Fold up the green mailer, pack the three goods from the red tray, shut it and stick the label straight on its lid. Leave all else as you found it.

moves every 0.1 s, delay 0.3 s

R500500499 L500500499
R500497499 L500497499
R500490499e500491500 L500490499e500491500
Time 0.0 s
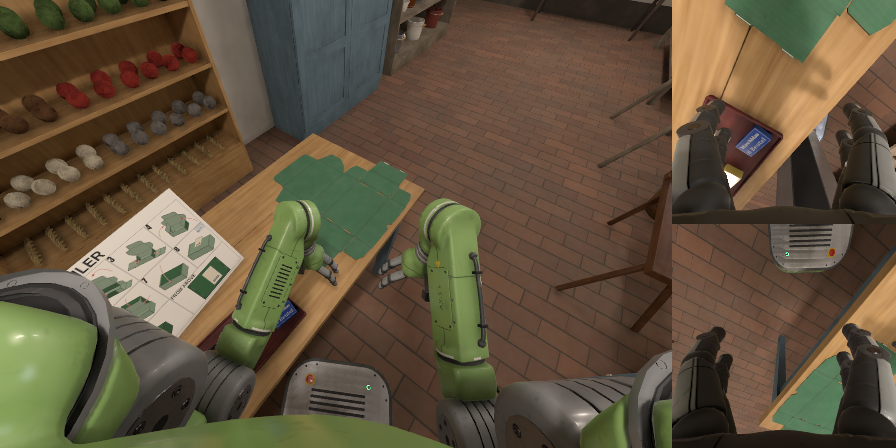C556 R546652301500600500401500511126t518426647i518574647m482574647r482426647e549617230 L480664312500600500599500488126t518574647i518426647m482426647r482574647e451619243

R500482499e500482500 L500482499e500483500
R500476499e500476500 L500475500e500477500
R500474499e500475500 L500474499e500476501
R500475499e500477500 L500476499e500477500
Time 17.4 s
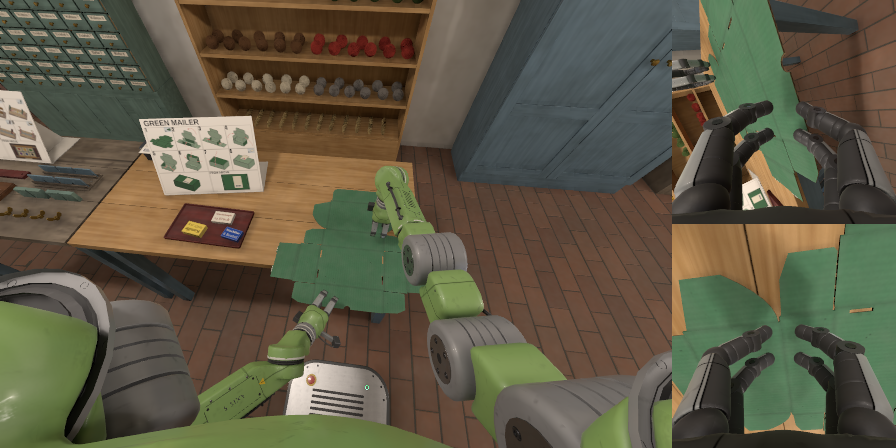C556 R537694370500600500483500401025t518480647i518520647m482520647r482480647e544609296 L492698299533564569463576447024t518520646i518480647m482480647r482520647e413625217

R502507498e500507501 L504503520t500499500i500501500m500502500r500499500
R502506497 L503499516t500495500i500505500m500505500r500495500
L501499508m500505500
Lt500495500i500505500m500506500r500495500e496513496
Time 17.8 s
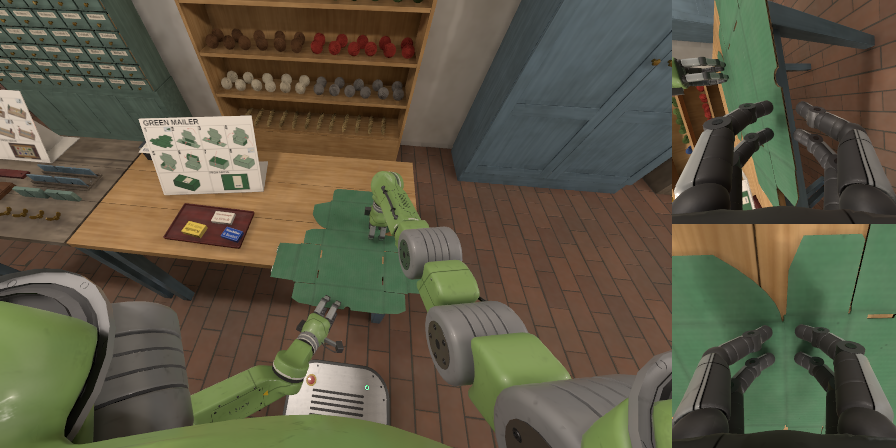C556 R536700370500600500489500401025t518480646i518520646m482520647r482481646e543609298 L495703300537557573475582449024t518520646i518480647m482480647r482520647e414630220

Lt500495500i500505500m500506500r500495500e494514497
Ri500500501 Lt500495500i500505500m500506500r500495500e493513497
Rr500499500 L501499500t500495500i500505500m500506500r500494500
Lt500501500i500505500m500506500r500494500e494513497
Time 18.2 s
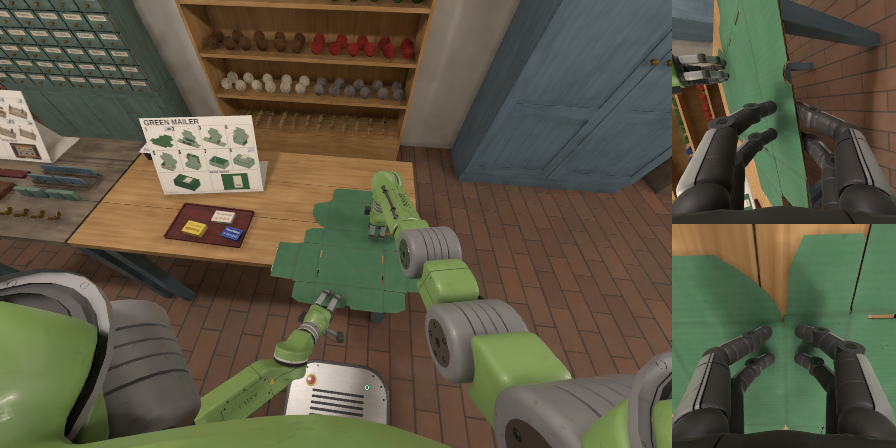C556 R536700371499600501489500401025t518480646i518520646m482520646r482480646e543609300 L495703306537557573475582449015t518515646i518485647m482485647r482515647e420631217

Li500505500m500501500r500494500e494513497
Lt500494498i500506498m500507497r500493497e494513498
Lt500487495i500512493m500515492r500485492e494513498
Lt500483493i500521488m500523487r500477487e494513498
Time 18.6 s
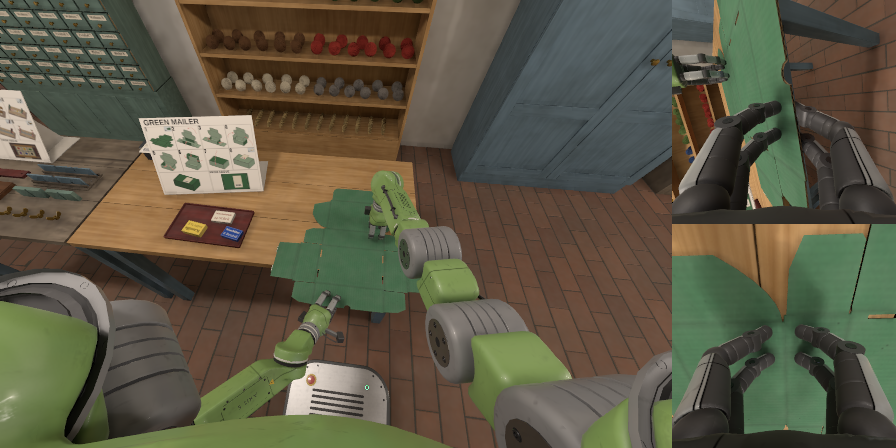C556 R536700371499600500489500401024t518480646i518520646m482520646r482480646e543609300 L495703306537557573474582449006t518511647i518489647m482490647r482510647e420631217

Lt500485493i500523487m500524487r500477487e494513498
Lm500524487e494513498
Le494513498
Le494513498
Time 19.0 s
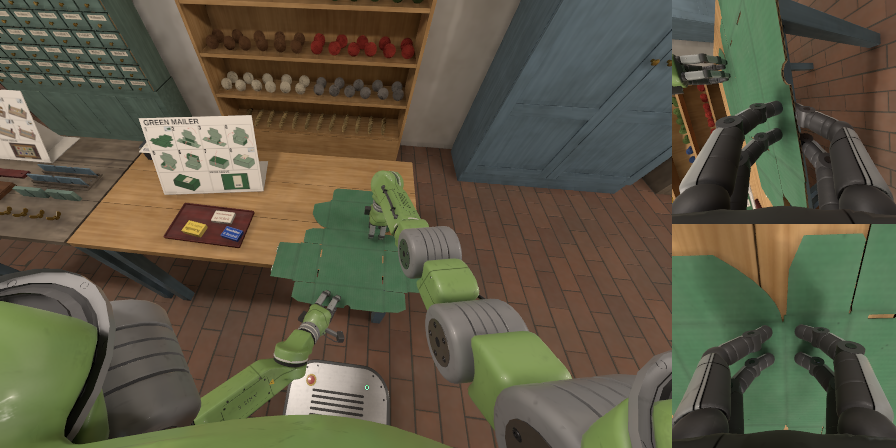C556 R536700371500600500489500401024t518480646i518520646m482520646r482480646e543609300 L496702306537557573475582449002t518509646i518491646m482492647r482508647e420631217

Le494513498
Le494513498
R502506497t500501501m500499501 Le494513498
Ri500500502 Le494513498
Le494513498
Le494513498
Rt500500499i500500501 Le494513498
hold
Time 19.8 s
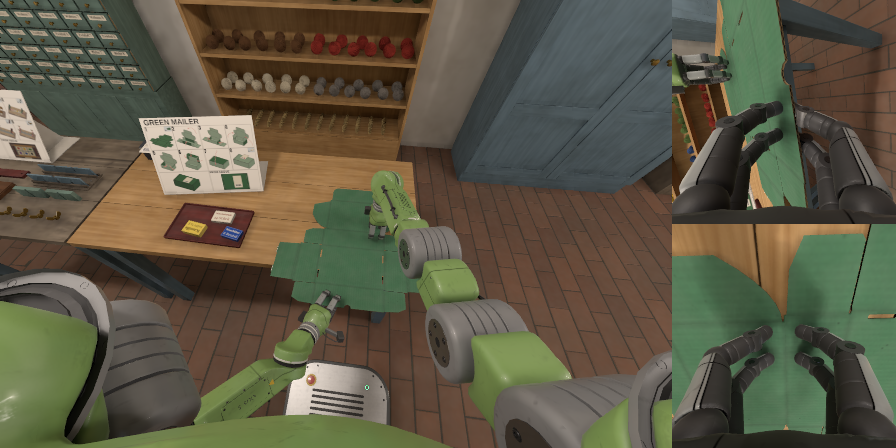C556 R536700371500600500489500401024t518480647i518520647m482520647r482480646e543609300 L496702306537556574475583449001t518508646i518491646m482492646r482508647e420631217

hold
L500493501492499500500
L499482504486498499500
Ri500501500 L500474506484499498500
R502507497500500500500 L502466509483499497500
Rm500501499 L504459512482498496500e526504495
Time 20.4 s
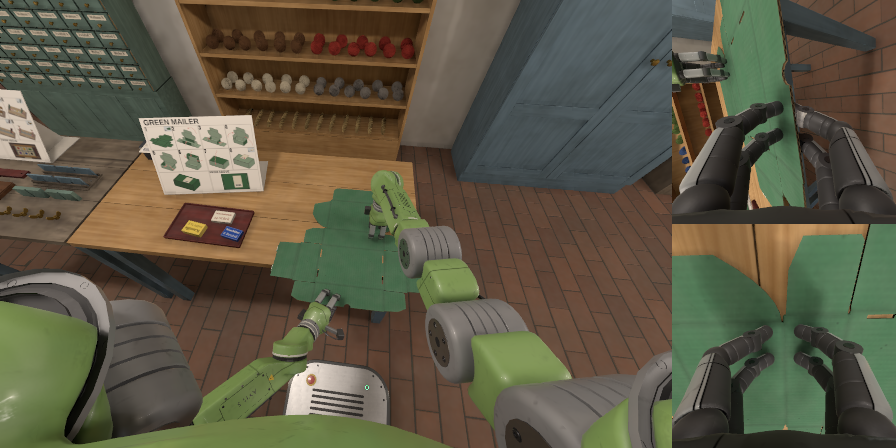C556 R536700371500600500489500401023t518480646i518519647m482519647r482480646e544609300 L495700306537561570477579443000t518508646i518492646m482492646r482508646e421629216

R502506498i500502501m500502500e501505497 L505456517482498496500i500519490e528514507
Re500502499 L505456523483497497500
Ri500503502m500503501 L505458528484496498500i500517491r500480489
Ri500504502 L505462532485495498500
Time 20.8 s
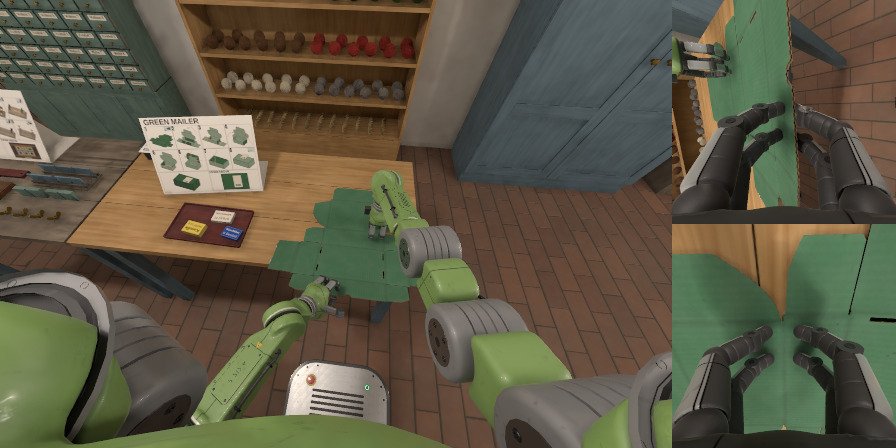C556 R536699371500600500489500401023t518480646i518519646m482518646r482480646e543609300 L495685310539574555482564425000t518509646i518494645m482493646r482507646e431624211

Rm500504502 L505466536485495499500
Ri500505502m500504502 L506469540484495500500
Rm500504502 L506473542484495501500
Rm500504502 L505477544484495501500t500486493r500482491
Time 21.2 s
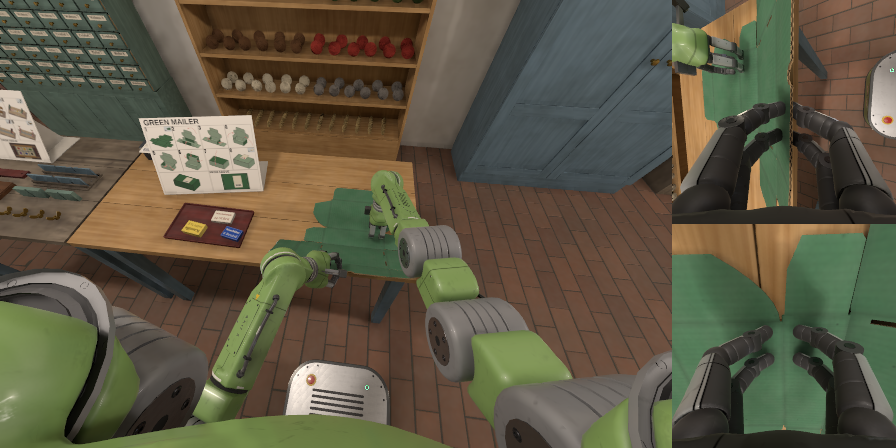C556 R536700371500600500489500401022t518480646i518518646m482518646r482480646e543609300 L497668321539583539488546412000t518509646i518495645m482493646r482506645e443626223

Rt500499501i500505503m500505502r500500501 L506482546484496502500
Ri500506503 L506487548484497503500
L505493549485497503500
R503501496t500496500i500509502m500508501r500496500e500502499 L505497544486498502500e515490567
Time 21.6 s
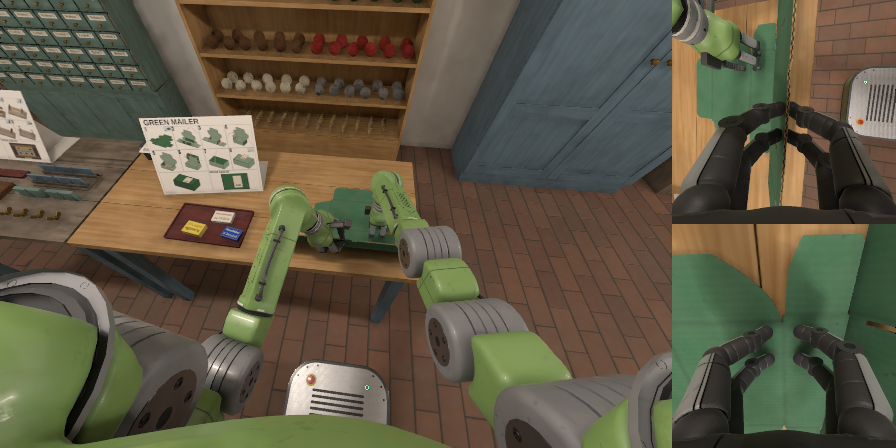C556 R536700371500600500489500401022t518481646i518519646m482519646r482480646e543609300 L499657338537591520493525403000t518508645i518495645m482493646r482506645e454621250

R513481496t500495500i500510502m500509501r500495500e507508488 L502500526492499502500
R525460497t500497500i500510501r500497500e513509483 L500501509498499501500m500524486r500483492
R536448493i500500499m500500499
R542450487t500501500i500496498m500496499 Li500519490
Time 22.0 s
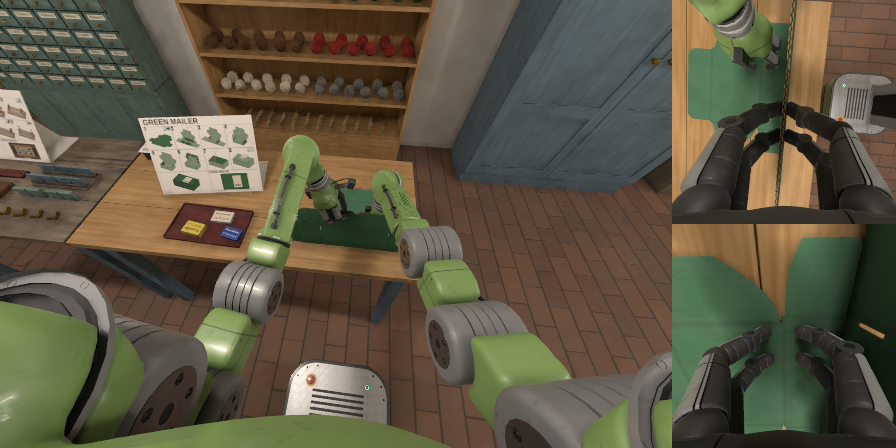C556 R537698370500600500489500401029t518478647i518523648m482523647r482479647e543608299 L501653356535594501494503400000t518507645i518494645m482493646r482506645e461611280

R544453486 L500502500500498501500
R545455488 L501503509
R545456489i500499500 L502504522499496502500m500523487r500484493
R543458490i500499500 L503507531498494503500
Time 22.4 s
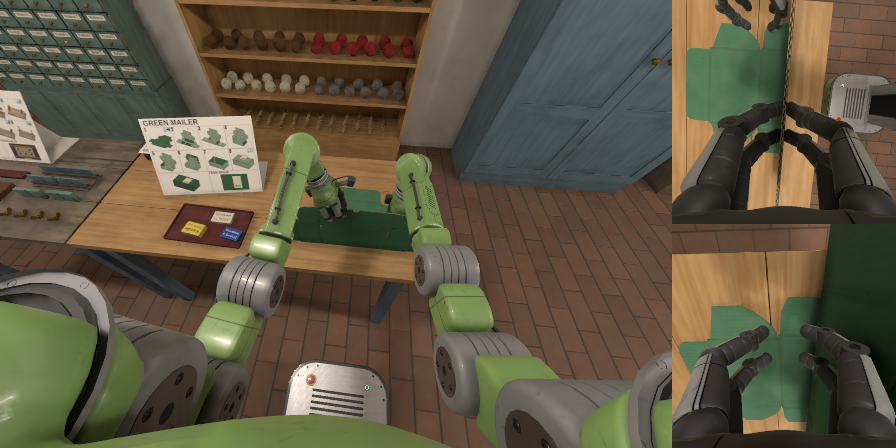C556 R552679368499600501489501401033t518477647i518525647m482525647r482477647e550612291 L501654357535594501495503400000t518507645i518494645m482493646r482506645e461611283

R534467491e514481498 L504513536498493503500e505495518
R523478493 L504519537499492504500e510494531
R511489496 L504525536500493505500
L504531533500494504500t500489495m500524487r500482491
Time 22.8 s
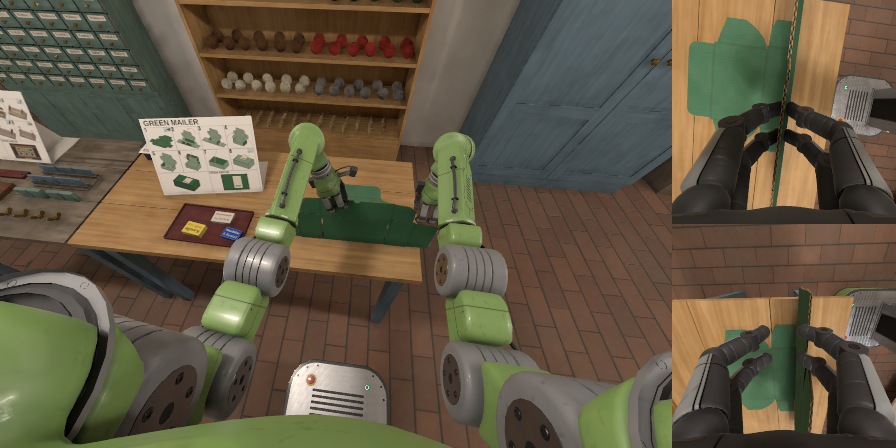C556 R571661363499600501489501401031t518477647i518523647m482523647r482477647e558607287 L502655367533594501501501400000t518507645i518494645m482492646r482505645e463608291

L503537531500495504500
L502536521
L500505501502500500500i500524487
L497483475503502498500
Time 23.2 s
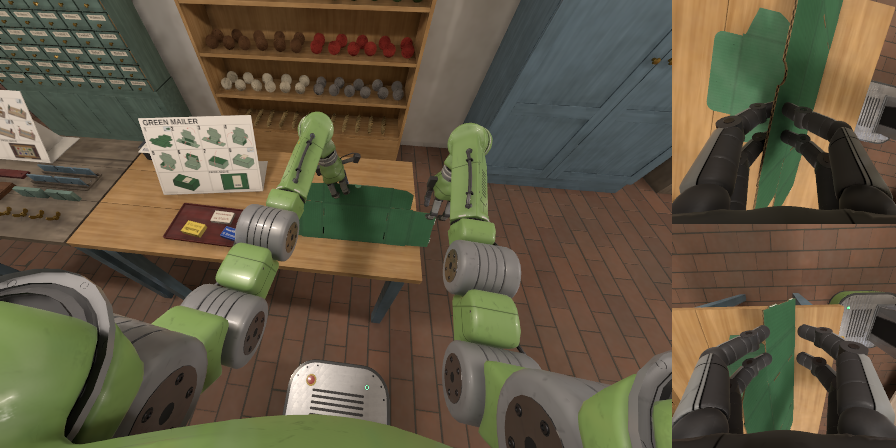C556 R575656362500600500489500401031t518477647i518523647m482523647r482477647e560603287 L504661384528596503509500400000t518504643i518490647m482490647r482504644e467602306

R499497496 L495476462503504497500
L494479458502506497500
L494484458503506497500e490518463
L495489457505506497500m500524487r500481490e490523458
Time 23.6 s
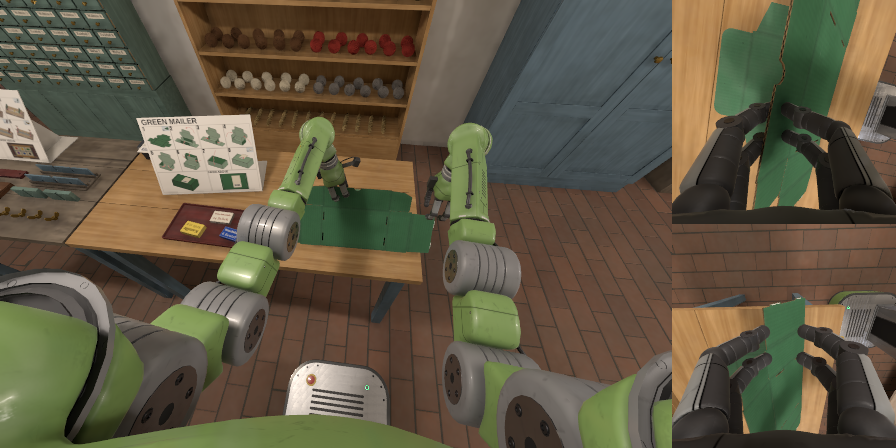C557 R575657361500600500489500401031t518477647i518523647m482523647r482477647e560603285 L503661380529596503508501400000t518503643i518490647m482490647r482505644e467602305

L494493456508506498500
L494497454509505498500i500522488m500522488
L494500453510505499500
L494504453511505499500
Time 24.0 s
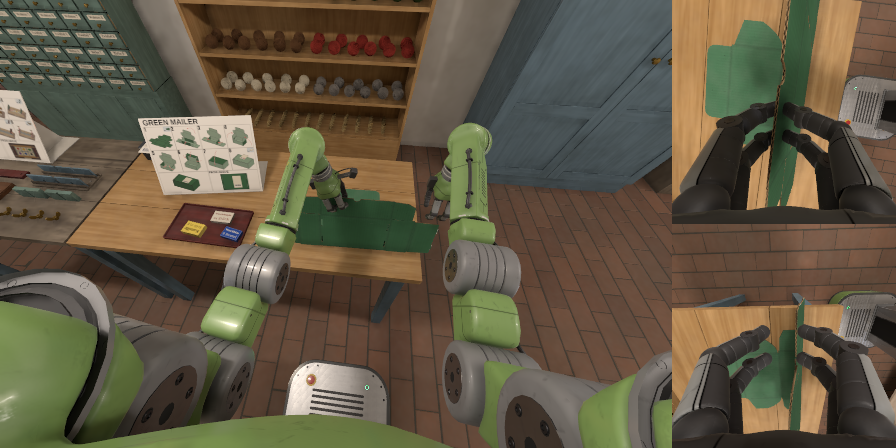C556 R575657362500600500489500401031t518477647i518523647m482523647r482477647e560603286 L502655364534594508500508400000t518504644i518491646m482492647r482505644e463611288

L494509454511505499500
R499500499 L495513455512505500500t500489494i500520489m500521489
R497501497 L495518457512505500500
R492503491 L495521458512505500500
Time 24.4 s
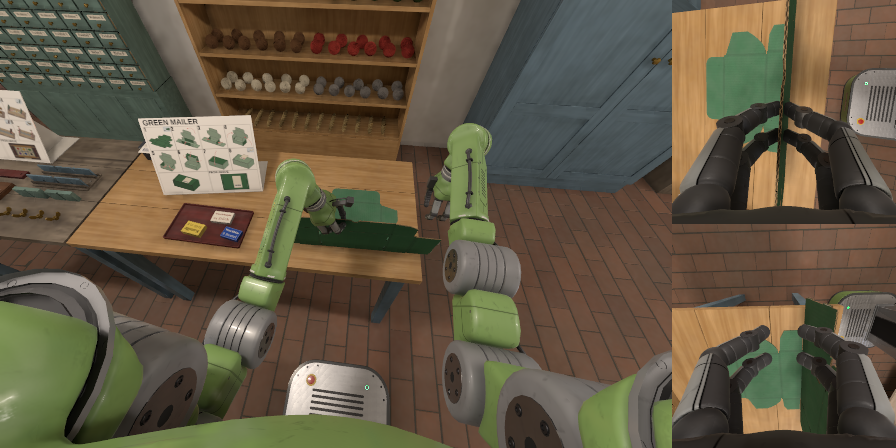C556 R575657362500600500489500401031t518477647i518523647m482523647r482477647e560603286 L499655345537591521494525403000t518505644i518492646m482492646r482505644e457621265

R482506481e497503494 L495525460512504501500e479515443
R473509471 L496528462513504501500
R467511464 L496531465514504501500t500487493i500518490m500520490r500479488
R465513463 L496533468514503502500
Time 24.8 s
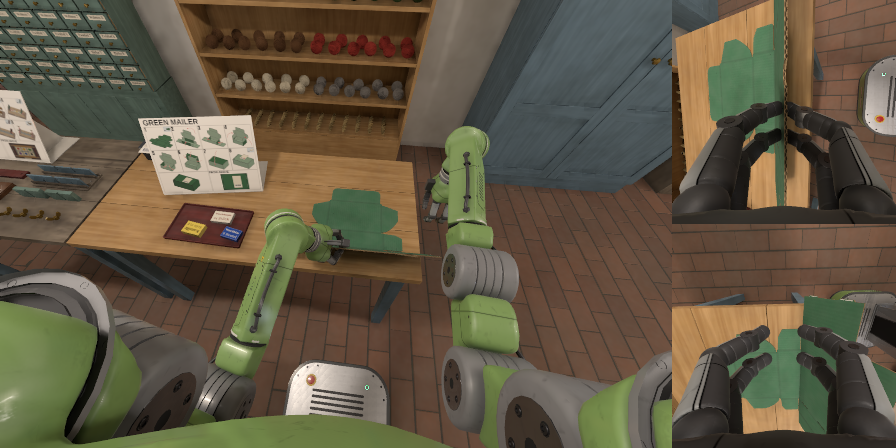C556 R573658359500600500489500401030t518477647i518523647m482523647r482477647e559604285 L497662328538585535487543410000t518506644i518492645m482492646r482505645e450628239

R464517469 L496536471514503502500
R464522479 L497538475514503501500i500518492m500519491
R463529491 L497541480514502502500
R463535500 L498543484514501502500
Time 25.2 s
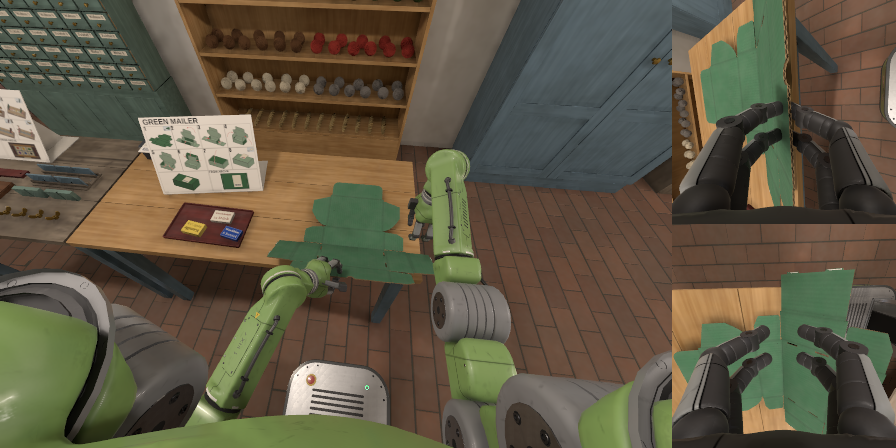C556 R561661347500600501489501401030t518477647i518523647m482523647r482477647e553609270 L496673316538579548482557420000t518507645i518493645m482492646r482506645e439630217

R462536504 L498544488514501502500
R465532504 L499540491513501502500
R479519502 L501524493507501501500t500485492i500517492m500518492r500477486
hold
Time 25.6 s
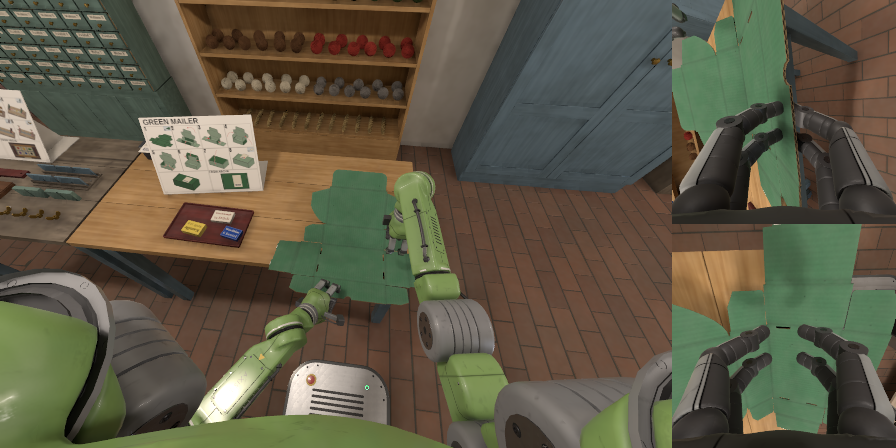C556 R543675342500600500489500401030t518477647i518523647m482523647r482477647e548614265 L495692308538566565478574436000t518507645i518492645m482492646r482507646e426630210

hold
Le500504498
hold
hold
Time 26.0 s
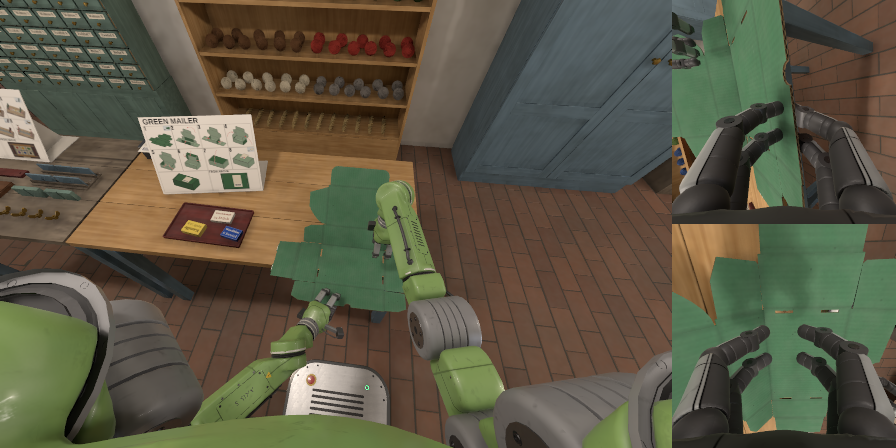C556 R535682343500600500489500401030t518477647i518523647m482523647r482477647e545617266 L496700306538560570478580444000t518508645i518492645m482492646r482507646e421632213

R500499499 Lt500484491i500516493m500517493r500476485
hold
hold
R499502499
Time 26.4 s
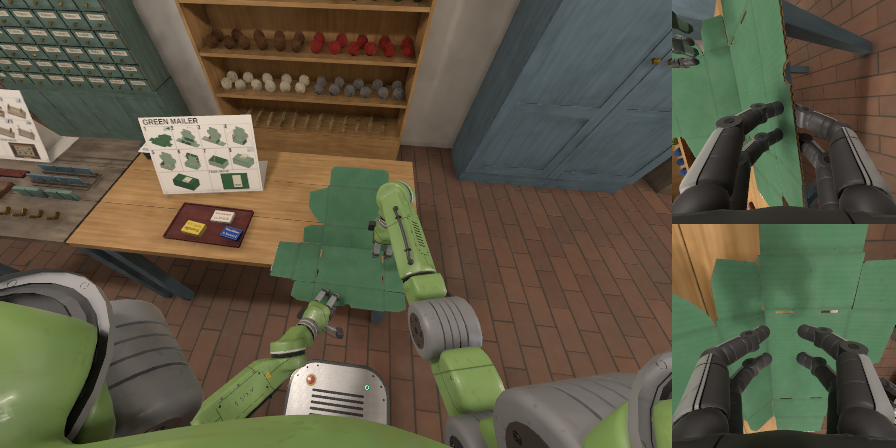C556 R535682343500600500489500401030t518477647i518523647m482523647r482477647e545617267 L495700306538560570477580444000t518507645i518492645m482492646r482507646e420633213

R491516499 Lm500516493r500475484
R483530499500501500500
R484533499
R490528500
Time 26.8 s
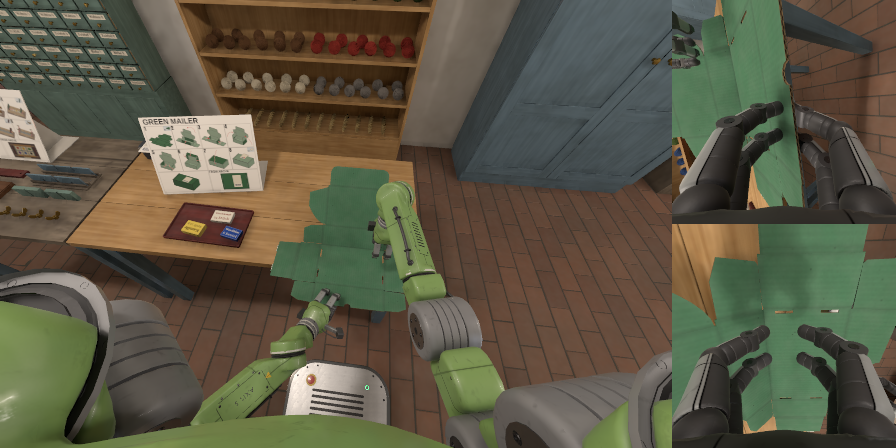C556 R535683343500600500489500401030t518477647i518523647m482523647r482477647e545617267 L495700306538560570477580444000t518507645i518492646m482492646r482507646e420633213

R495523499
R499518499 L500500499
R501510499 L499496502493500499500
R501505498t500499500e500501499 L499490505487500497500t500483490i500515494m500515494r500474483e525499485
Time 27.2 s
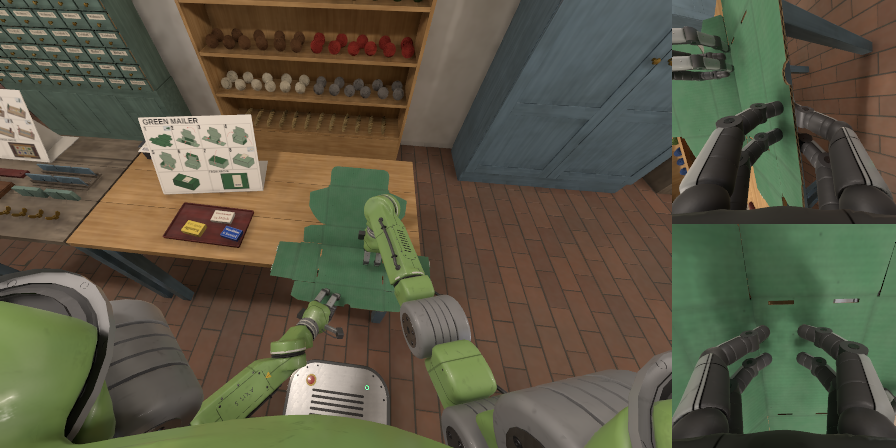C556 R529697343500600499488499401030t518477647i518523647m482523647r482477647e543621268 L495700306538560570477580444000t518507645i518492646m482492646r482507646e420633213

Re500504498 L501486507483500495500
Rt500499500 L503484510480498494500
Ri500500501m500501501 L504482513477496495500
L505484517475495496500
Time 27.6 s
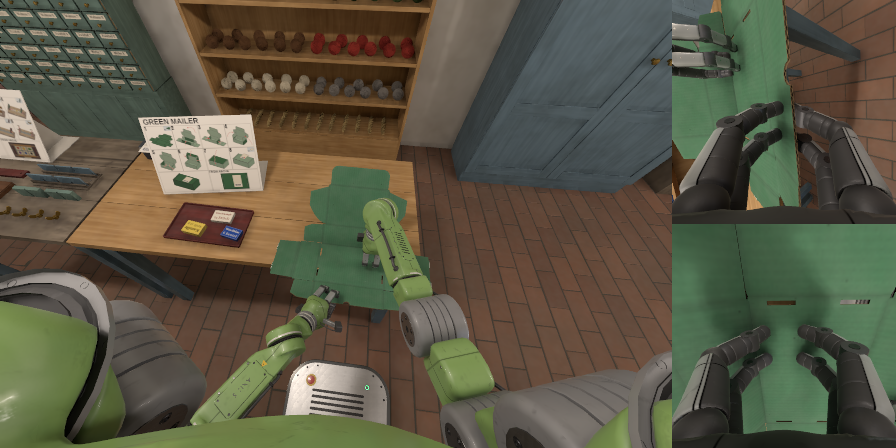C556 R529699344500600500488500401030t518478647i518523646m482523646r482478647e543622269 L495699307539565565479575437000t518507645i518492646m482491646r482506646e425632210

Rm500502501 L505486519475495498500i500513494m500518493
Rm500503501 L504489520475494499500
Ri500502501 L504492521475494501500
Rm500503501 L504495522475493502500
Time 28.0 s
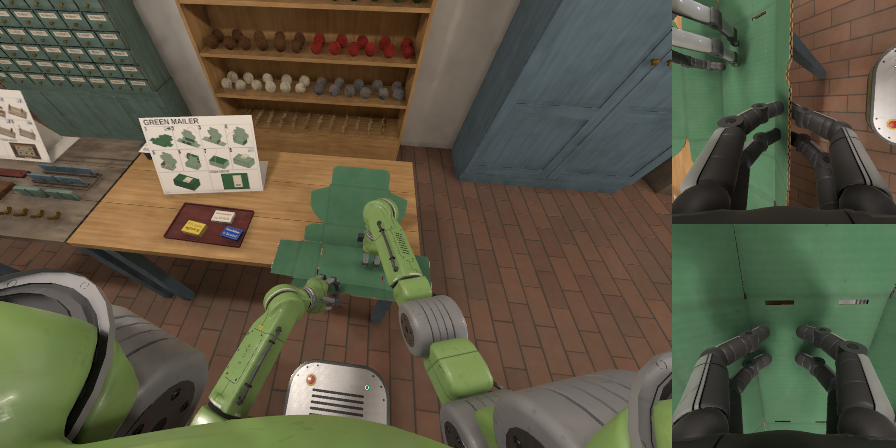C556 R529699344500600500488500401029t518477647i518521646m482521646r482477647e543623269 L495694311541580544488553416000t518507645i518493646m482491647r482505645e439634214

Ri500503501m500504501 L504499523476491503500
L504504524478489506500
Ri500504502e500500499 L504507521483488507500i500516493m500520491r500480487e516497548
L501503506496496503500i500518492m500522490
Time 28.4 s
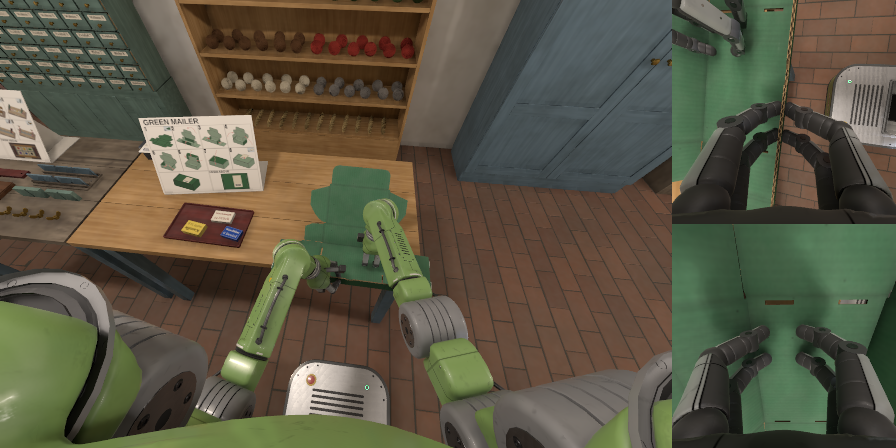C556 R529700344500600501488501401029t518477647i518521646m482522646r482477647e543623269 L497691320537592513497515401000t518505644i518492646m482490647r482503643e449636235

Ri500504502 L498498490510505497500t500488493i500520491m500523489
Ri500504502m500504501 L497496481517509494500
L497498478519510495500
Rm500504502 L498500480520508497500
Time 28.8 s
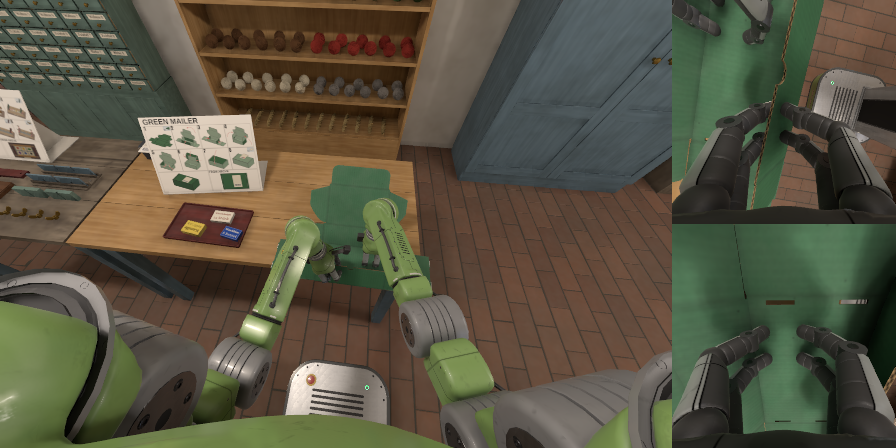C556 R528699343500600500488500401029t518477647i518522646m482522646r482477646e542623268 L497691325531595500507498400000t518503642i518490647m482489648r482502643e454635251

Ri500505502 L498502482521506498500
L499503484521505498500
L499504486520504499500t500491495i500515494m500517493r500485492
Rm500502501 L499502491513502499500t500497498i500505498m500506498r500494497
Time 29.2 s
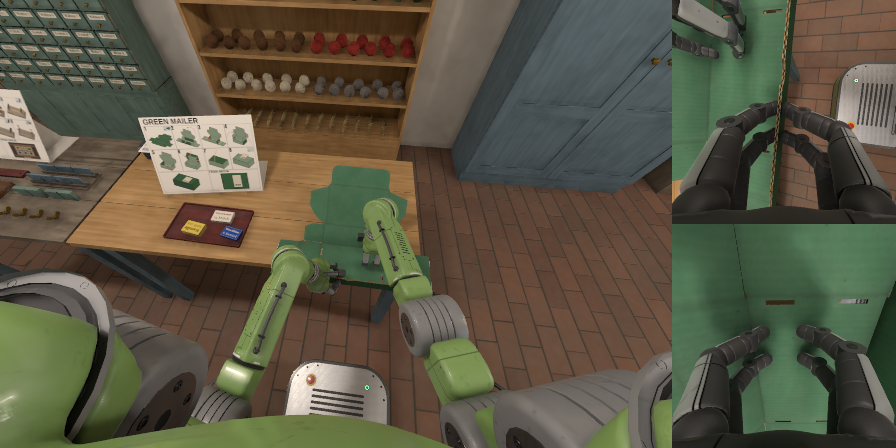C556 R529699344500600500488500401029t518477647i518522647m482523647r482477647e543623269 L496691316539589524494529404000t518503643i518490647m482489648r482502643e448637231

L499500496505501500500t500501500i500499500m500499500r500499500
Ri500505501 Lt500501500m500498500r500500499
Rm500501501 Lt500501500i500499500m500498500r500501499
Lt500502500i500499500m500498500r500501499
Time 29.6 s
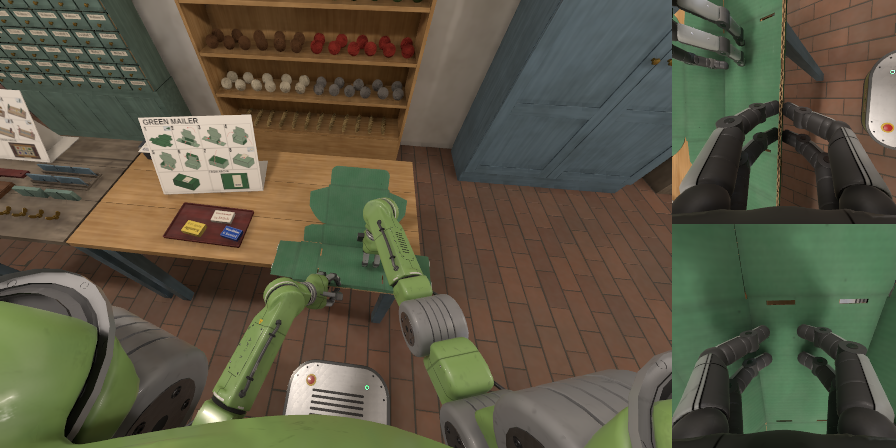C556 R529699344500600500488500401030t518477647i518523647m482524647r482477647e543623269 L496692313542581541490549414000t518504643i518490647m482489648r482504644e440635216

Lt500507500i500494499m500494499r500506500
Lt500512502i500491499m500491499r500513502
Rm500500501 Li500493500m500493499r500513503
Rm500499500 Lt500507502i500496500m500497499
L500497498501500499500t500505501m500499499r500505501
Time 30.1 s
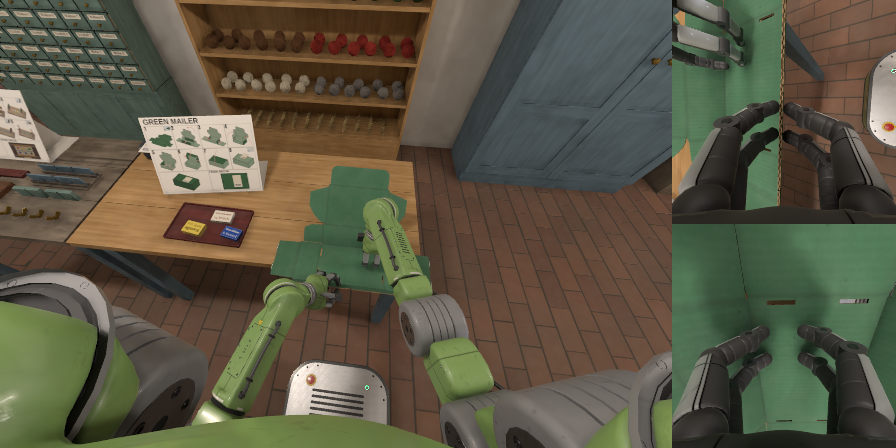C556 R529699344499600500488500401030t518477647i518523647m482524647r482477647e543623269 L496692313542581542490550414006t518508644i518486647m482485648r482507643e440635215

L499486489506499498500t500509501i500493500m500494500r500508501
L498474481510498498500t500504500i500497499m500497500r500503500
Rm500498500 L493468488507500500500t500507500i500493499m500493500r500507500
L489469502500504504500t500510500i500490500m500490500r500511500
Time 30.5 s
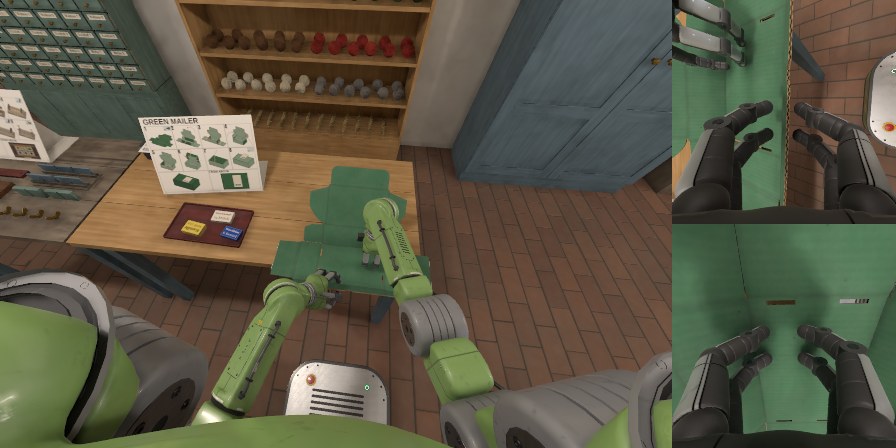C556 R529699344499600500488500401030t518477647i518523647m482524647r482477647e543623269 L496691312542580542490551414024t518519646i518480647m482479647r482519646e440635215

L485473520491509509500t500515500i500485500m500485500r500516500e532510526
Rm500498500e500503498 L481476534485513513500t500516500i500483500m500483500r500518500e540510558
L478475542481515515500t500514500i500485500m500485500r500515500
L475474545479516516500
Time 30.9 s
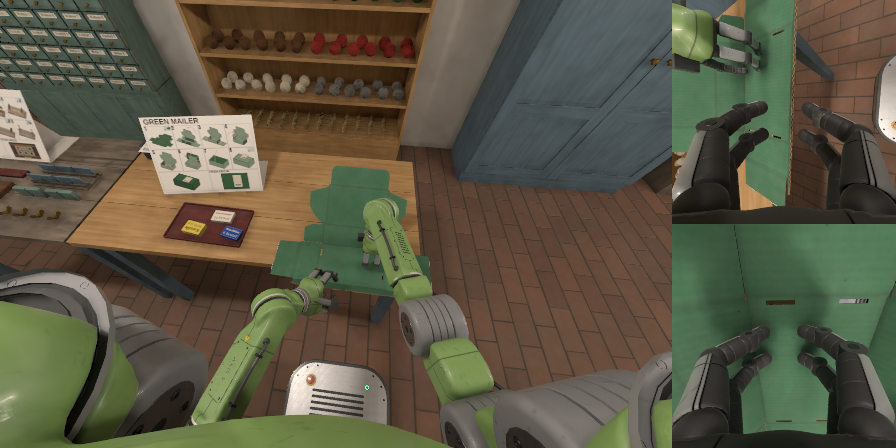C556 R529699344500600500488500401030t518477647i518523647m482524647r482477647e543623270 L493679309542577548489557419041t518529646i518472646m482472647r482528646e437630208

L474478546485517514500
L476486544493518508500
Ri500503501 L480500541503519499500
Rm500497500 L483512538512519490500
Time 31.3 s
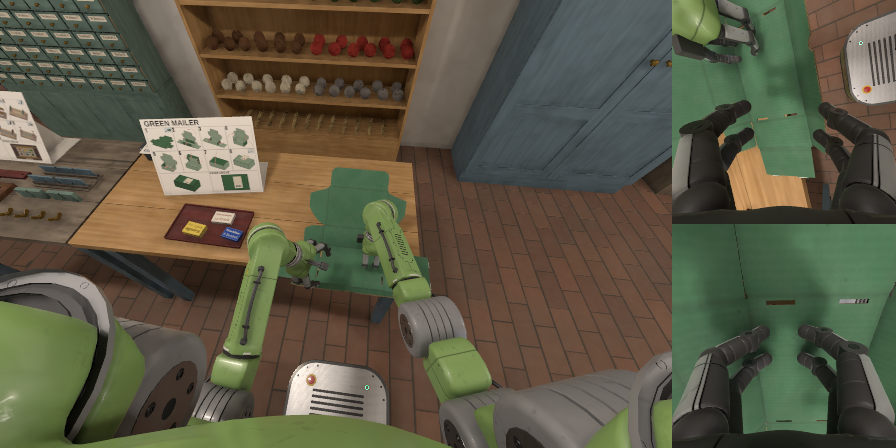C556 R528701344499600500488500401031t518477647i518524647m482524647r482477647e542625269 L485672321534591523466535413075t518546646i518455647m482455647r482545647e451633239

Rr500499500 L485520537517518485500
L485522538519518484500
L485522538520519483500
Rm500497500 L485523538520519483500
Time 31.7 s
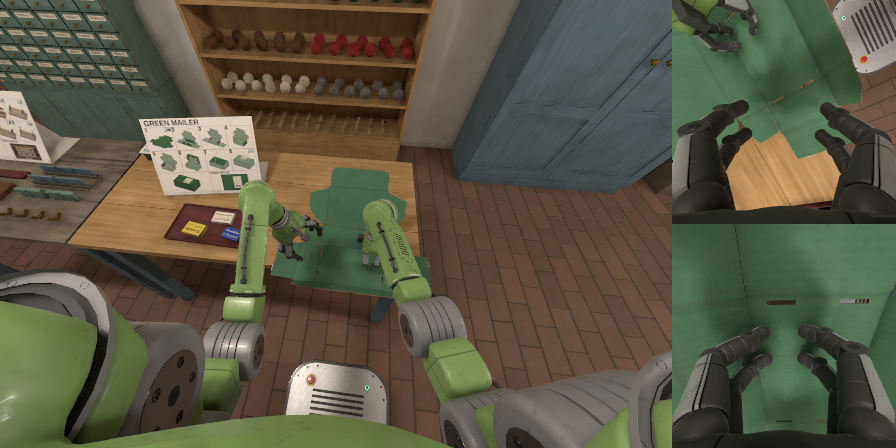C556 R528701343499600500488500401031t518477647i518524647m482524647r482477647e542624269 L474670341536593511439532428079t518548646i518453647m482453647r482547647e451631260

Ri500503501 L484523539520518483500
L485523538520517483500
Rt500501500 L490515526514511489500
L496505510
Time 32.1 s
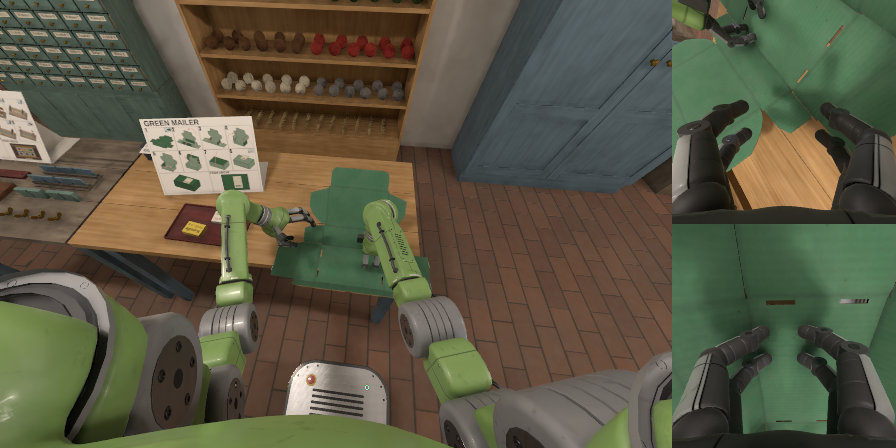C556 R529701343500600500488500401031t518477647i518523646m482523647r482477646e543624269 L469678356559578519434561455079t518548646i518453647m482453647r482547647e445635271

Ri500502501
Rm500496500
hold
Ri500502502
